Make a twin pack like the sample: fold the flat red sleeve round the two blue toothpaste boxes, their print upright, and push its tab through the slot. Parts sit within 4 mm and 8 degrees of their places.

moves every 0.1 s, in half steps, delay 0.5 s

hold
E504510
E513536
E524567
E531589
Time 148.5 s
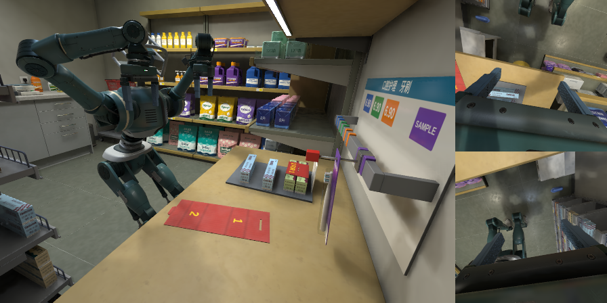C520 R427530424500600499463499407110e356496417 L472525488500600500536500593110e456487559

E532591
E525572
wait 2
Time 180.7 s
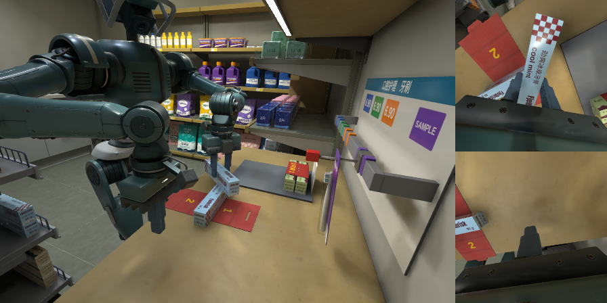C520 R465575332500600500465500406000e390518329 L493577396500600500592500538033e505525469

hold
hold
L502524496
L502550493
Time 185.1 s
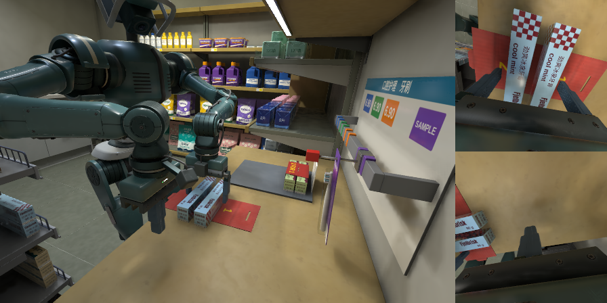C520 R465575332500600500465500406000e390518329 L486590383500600500594500466108e494528456

L497482500
L490450503e515472503
L475440510500520500460
L456454519502554499460
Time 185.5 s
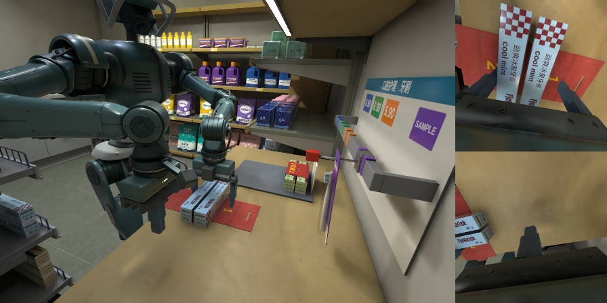C520 R465575332500600500465500406000e390518329 L490591381500600501594500466108e494527455

L451472522502580499460
L466486518500592500460
L478494514500596500460
L480498513500600500460e508486504
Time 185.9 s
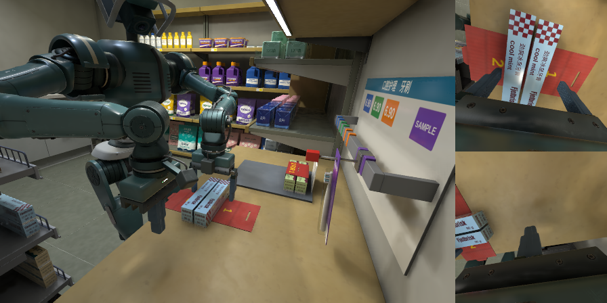C520 R465575332500600500465500406000e390518329 L488582382500600500592500461106e496523456

L478500514500602500460
L478500514500600500460
L477500513498598497460
L476500511492598493460
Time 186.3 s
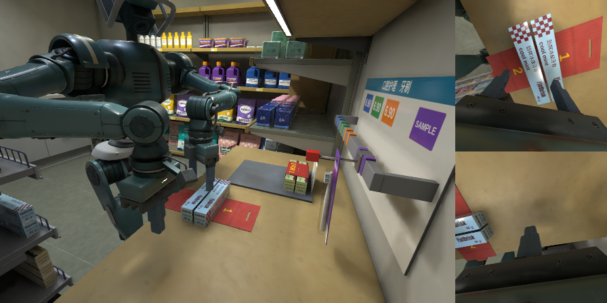C520 R465575332500600500465500406000e390518329 L480578386501600500548500412070e499521458

R497500515504502499500 L471502512483596491466
R490502546512502496500 L467502510475594487500e526494533
R483504573521500491500 L465502510470594488500e526490533
R478504593527500489500 L460504510469594486500
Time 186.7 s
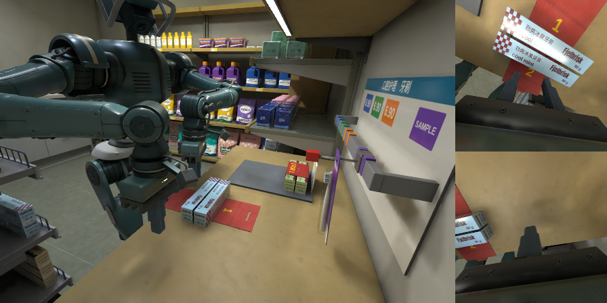C520 R465575332500600500465500406000e390518329 L476578388501600500483500402039e500519459

R477504601531500488500 L460504510467592487500
R477506601531500488500 L460504510469592489500
R484514601530502490500 L460512513464584490500
R497524598528500491500 L457526516458566494500
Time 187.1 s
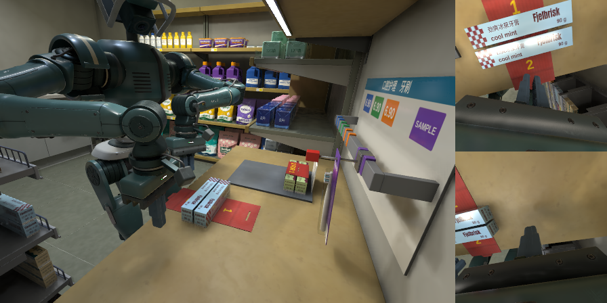C520 R464576339503600506464507407000e388518329 L469578391504599483421493439003e504518464

R511536593524500492500 L461534518454542503500
R520544588521500491500 L466540518455518510500
R521542577518500494500e526534508 L477532513466504511500
R519536561514500495500e526528508 L489516506
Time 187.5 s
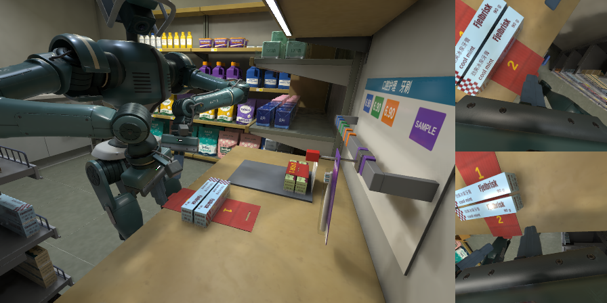C520 R459578363512594531466533412000e379519330 L459580393490590457401496515000e510519475

R514524537509500495500
R505510514
hold
hold
